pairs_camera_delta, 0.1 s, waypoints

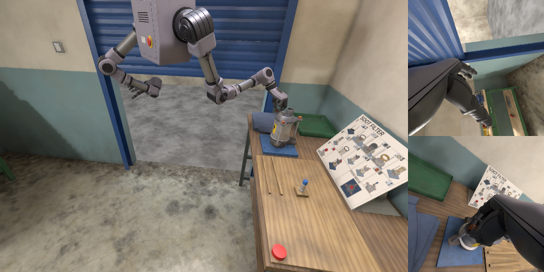R 450 -161 1130, 3 85 52, 87 23 -43, 7, tips 13 33 123, 21 57 125, 5 53 124, -12 43 55, -28 40 51. L -523 -308 1362, -84 54 5, 37 64 -68, 96, tips 15 12 123, 26 -105 124, 5 -106 125, -16 -106 122, -40 -102 103. Base. Camera 1543, 1 -84 -54

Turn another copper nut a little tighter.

R: position x=+0 y=+0 z=+0 rotation rx=-0.2 ry=+0.4 rz=+0.2 grip=-7 thumb thumb_x=+14 thumb_y=+36 thumb_z=-19 index index_x=-2 index_y=-19 index_z=-9 middle middle_x=+0 middle_y=-15 middle_z=-9 ring ring_x=+0 ring_y=+0 ring_z=+0 little little_x=+1 little_y=-1 little_z=+2 | L: position x=+0 y=+0 z=+1 | base forward=+0 left=+0 turn_left=+0.0
